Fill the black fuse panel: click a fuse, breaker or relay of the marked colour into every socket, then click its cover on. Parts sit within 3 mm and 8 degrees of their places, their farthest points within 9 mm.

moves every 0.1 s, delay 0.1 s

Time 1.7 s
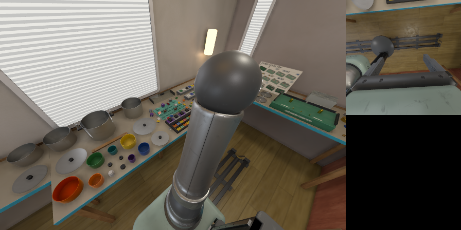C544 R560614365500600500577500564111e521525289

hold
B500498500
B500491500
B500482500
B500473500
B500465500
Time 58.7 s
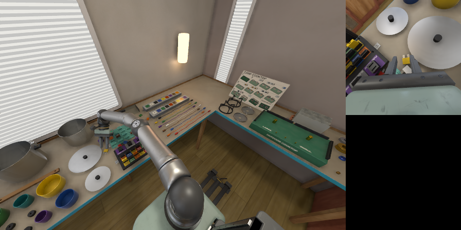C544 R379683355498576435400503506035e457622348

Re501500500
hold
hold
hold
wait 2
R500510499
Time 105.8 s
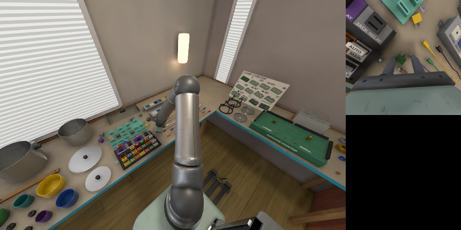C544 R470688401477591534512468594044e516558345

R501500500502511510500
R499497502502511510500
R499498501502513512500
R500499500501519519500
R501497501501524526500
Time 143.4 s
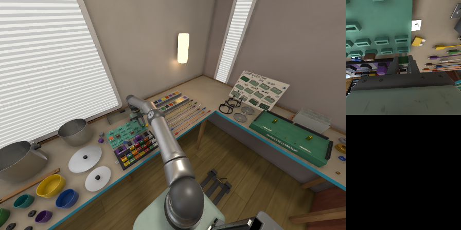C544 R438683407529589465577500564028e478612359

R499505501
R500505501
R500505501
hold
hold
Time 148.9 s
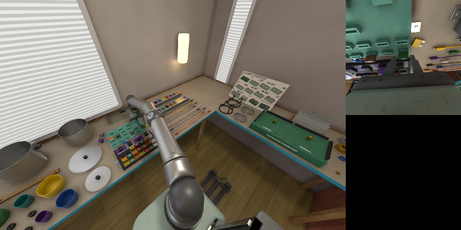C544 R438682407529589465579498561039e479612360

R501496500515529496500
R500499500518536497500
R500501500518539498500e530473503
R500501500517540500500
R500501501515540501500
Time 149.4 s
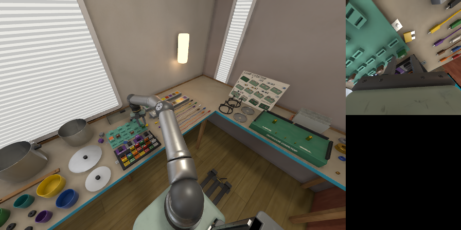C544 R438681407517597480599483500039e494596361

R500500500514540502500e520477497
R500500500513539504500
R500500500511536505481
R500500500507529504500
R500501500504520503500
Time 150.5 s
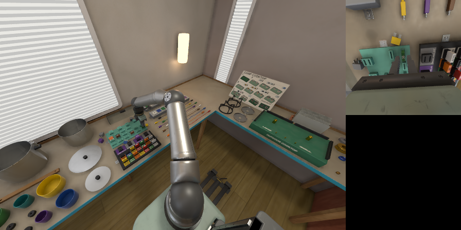C544 R438681407500600500564500423020e502582358

R500511500500502499500
R499511500
R499508500
R501505500
hold
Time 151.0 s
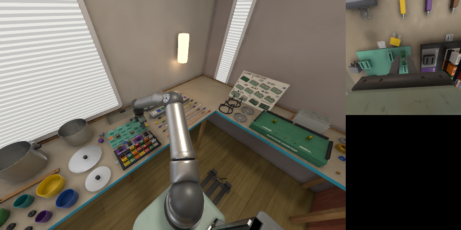C544 R438686407501600500562499422020e501585359

hold
R500500500500500500481
hold
hold
hold
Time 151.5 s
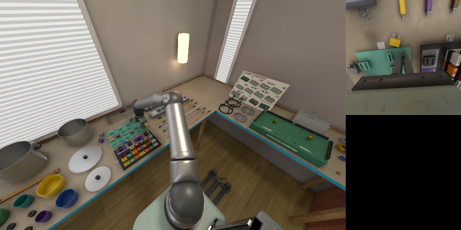C544 R438686407501600500562499422008e501585359

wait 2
R500493500e504499500
R500485498
R505478490
R509474480
R516476467
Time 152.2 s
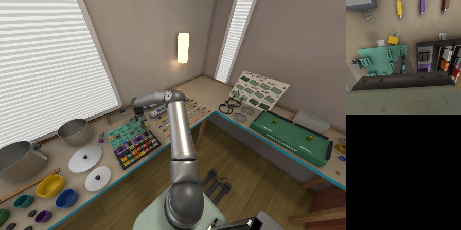C544 R440677403501600500562500422008e505577356

R521483456e525464482
R524491451500499501500e525467480
R524497450e521469479
R524501449499499500500e516472479
R523504452e511476480
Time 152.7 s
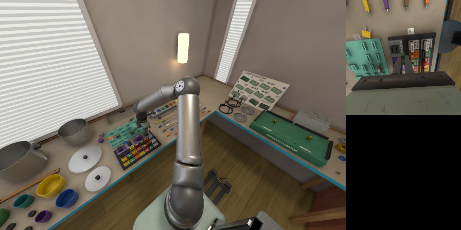C544 R452672376500600501563500423008e516558344

R518510461e506485487
R512514473e501494495
R506513487e498500501
R502510496e498504503
R500506500
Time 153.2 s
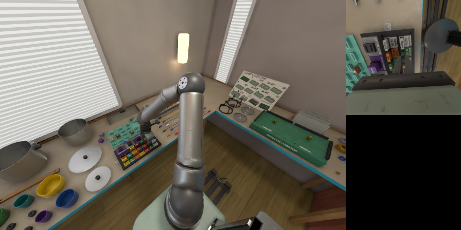C544 R458678363500600500563500423008e517554341

hold
hold
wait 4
R500502499
R500503499
R500503499
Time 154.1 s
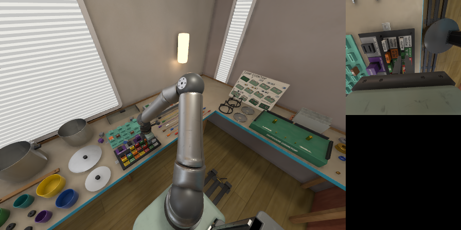C544 R458679363500600500564500423008e516555342

R500504500501500499500
R500505500
R499505500
hold
R500502500
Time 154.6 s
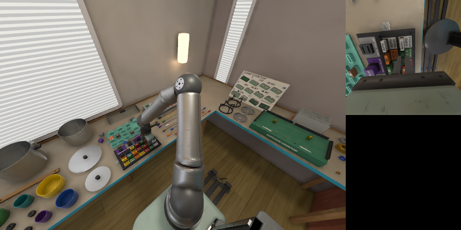C544 R458681363501600501564500423008e515556342

hold
hold
R501504500
R501507500
R500508500
R500508500
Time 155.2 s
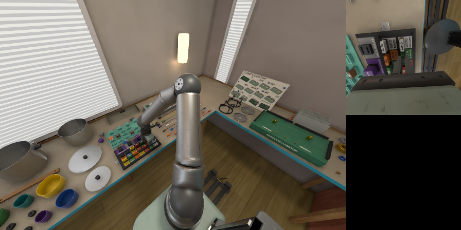C544 R458683364501600501564500423008e514556343

R500508500
R500509500
hold
R500509500500500500500
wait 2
R500505499
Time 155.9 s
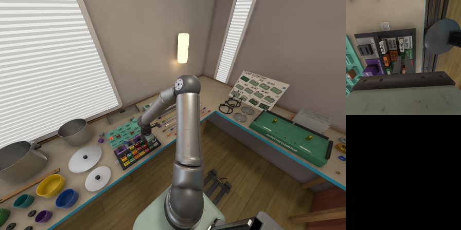C544 R458683364501600500564500423008e514557344

R500502499500500500510
R500501499
hold
hold
hold
hold
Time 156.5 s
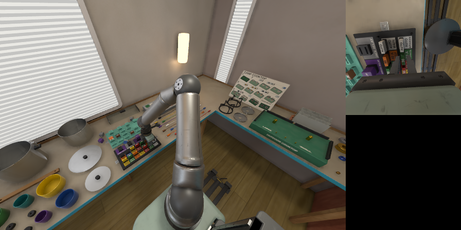C544 R458683363501600500564500423018e514557343

R500493500e505497498
R498486503500499500500e507495496
R491485514502493501500e504499499
R481488526504486502531e500506505
R473493537506480502500e495515513
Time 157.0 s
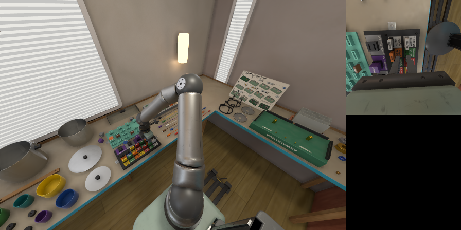C544 R454678369499600503572503430036e516557343

R467497544508476502500e491521517
R465500547508475502500e488525518
R465500548509475501500e486526517
R465500548509475500500e484527516
R465500548510475500500e482528515
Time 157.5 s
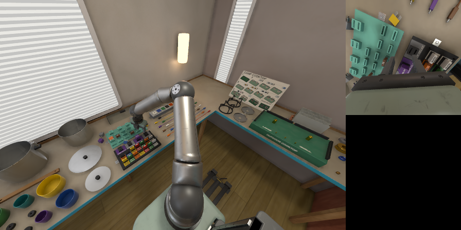C544 R435677395492598516595512472049e509571353

R466500548511475499500e481528513
R465501548511475499500e478530512
R465503548511475498500e475533511
R465505548511476497500e472536509
R467507545511477497500e470535506
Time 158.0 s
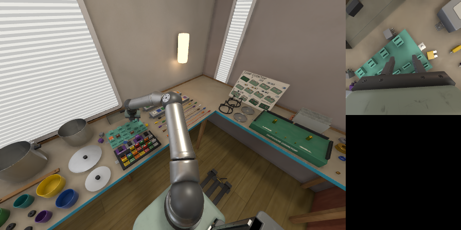C544 R416678422485594529597509521049e496589360

R470508541511479497500e471536504
R477507532509484497500
R484506522507489498500
R491502511
hold
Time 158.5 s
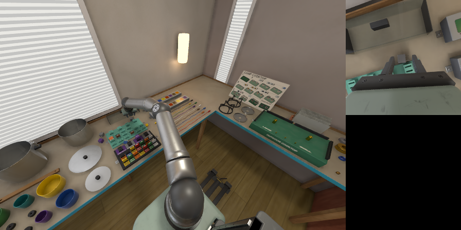C544 R405681436480591537589500546049e484603360

R500500501501500500500
hold
hold
hold
R500507500
R500516500
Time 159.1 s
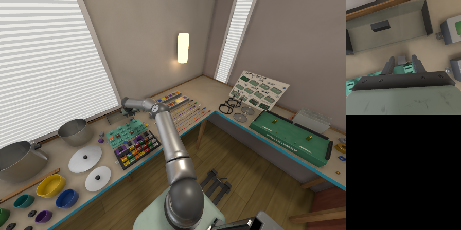C544 R405682437480590538589500547049e484603360

R499520500
R500519500
R500515500
R500511500500499500500
R500505500
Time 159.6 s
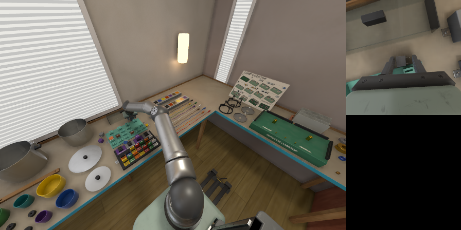C544 R405691437480591538588500547049e483608360

R500501500
R500500500500500500460
R500500500500500500460
R500500499500500500460
R500500499500500500490
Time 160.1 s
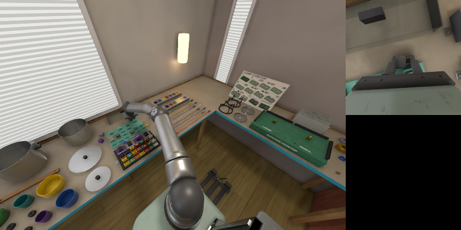C544 R405692437480591538588500547037e483608360

R500500500500500500490
R500500501500500500490
hold
hold
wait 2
R500495500
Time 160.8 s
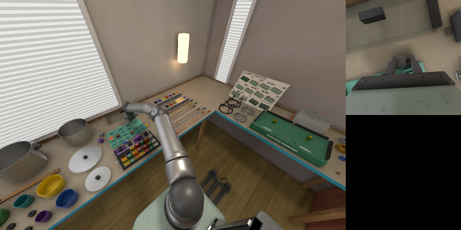C544 R405692437480591538588500547037e483609360

R500488499
R501475498500499500500
R503465495500497500500e514478501
R511465481499494500500e529467501
R520474466499491500500e540459500
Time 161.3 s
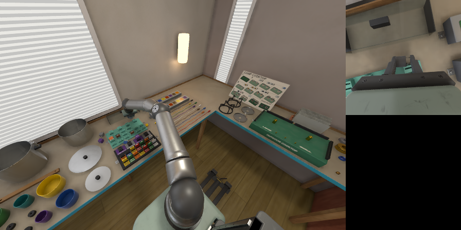C544 R406680435479590537587500550037e490597361

R524495459500490500500e539467499
R522517461500490500500e531482499
R514531475499493500500e516500502
R506533490499496500500e503512504
R501525498e498513504
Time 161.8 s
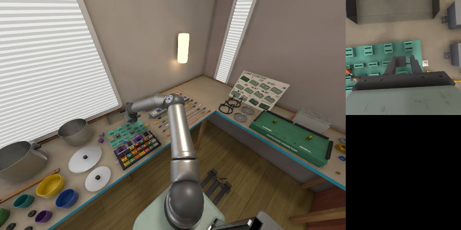C544 R416684417473590533578500563037e502590361

R500514499
hold
R500502500500500500512
hold
hold
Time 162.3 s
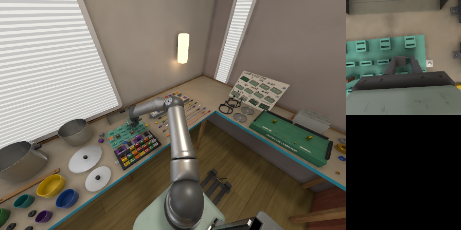C544 R416690417473591533577500564049e502592362

hold
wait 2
R500497500
R500493500500501500500
R500485500499509498500
R500478500497519496500
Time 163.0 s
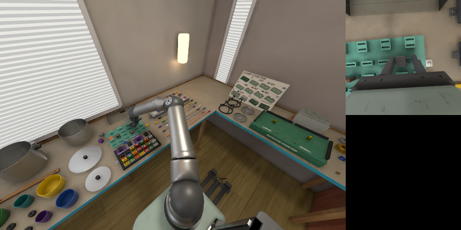C544 R416687417476591533581500559049e501590360

R499477500497527496500e476484491
R500480500498533495490e471489490
R500482499500535495500e466491489
R499484498502535495500e465494488
R499489496505535496500e463500489
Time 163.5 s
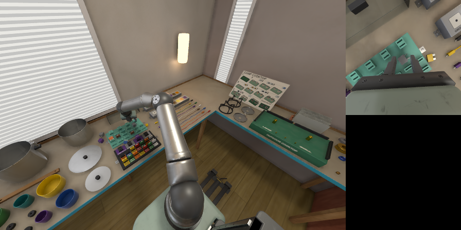C544 R416675417506593537600493502039e485583355

R498496494508535496500e463505488
R498504495510534496500e461514489
R499512497512533496500e461523490
R499516498513531497500
R499515498514528497500
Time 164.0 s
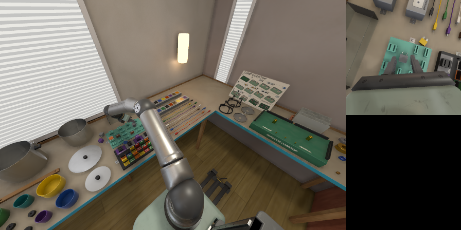C544 R415678414538583541580493440039e464592349

R500511499512521498500
R500508499508513498500
R501503500504507499500
hold
hold
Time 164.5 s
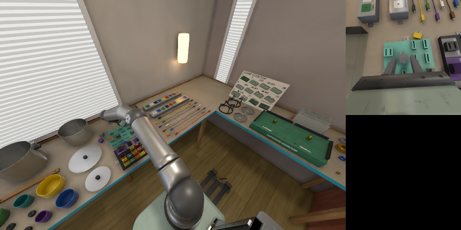C544 R415682414550577541563500423039e456600346

hold
hold
R500509500
R500518500500499500500
R500518500
R500511500
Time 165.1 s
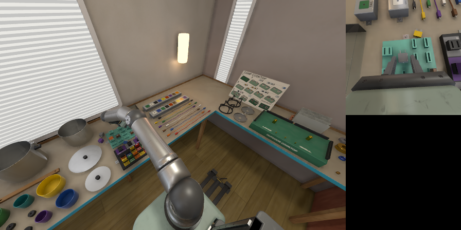C544 R415687414549577541564500423039e455603346

R500506500
hold
R500500500
R500500500500500500461
hold
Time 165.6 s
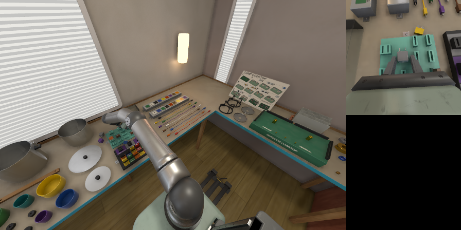C544 R415689414549577541564500423036e455605346

hold
hold
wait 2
R500495500
R501490499499500501500
R505485496494500507500e522477510
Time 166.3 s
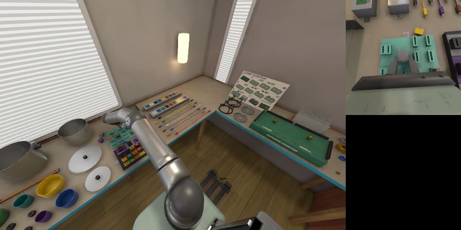C544 R416687414549577541564500423027e456602346

R511482492488500515500
R516481488483500521500
R518484484479500524500
R520487483478500525500e571479519
R522490482478500525500e574491517
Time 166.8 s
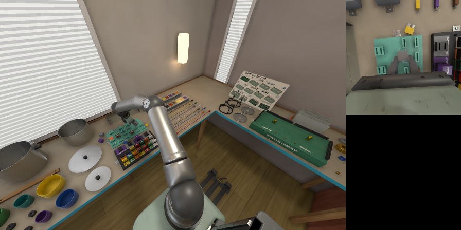C544 R424678407515598513564500424027e486585356

R523492481478501525500e573501514
R523494480478501525500e572512511
R523495480478500526500e571524509
R523495481478500526500e568533505
R523495481478500526500e563541501
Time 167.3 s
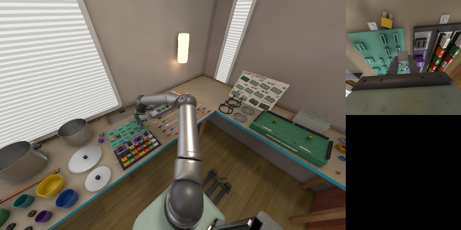C544 R437675396468591474564500423027e524592361

R522496481479500525500e555546498
R519500484482500521500e542544496
R515505488487500516500e530539495
R508508494493500509500e515526497
R502508498497500503500
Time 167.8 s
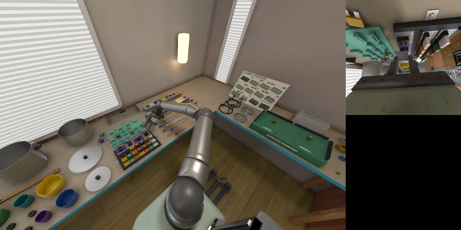C544 R445676389441565452564501423027e545613359

R499505499
R500502500
hold
hold
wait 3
R501502500
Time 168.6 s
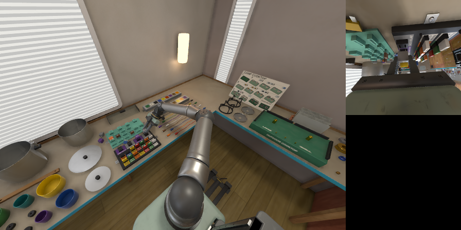C544 R445677389441564451564500423027e545614359

R501504499
R500504500
R500504500
R500505500
R500505500
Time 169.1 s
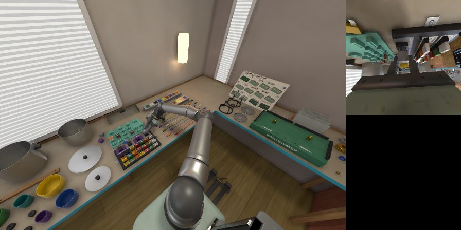C544 R446679389441564451564500423027e544615359

hold
hold
R500506499
R500510499
R500512499
R500513499
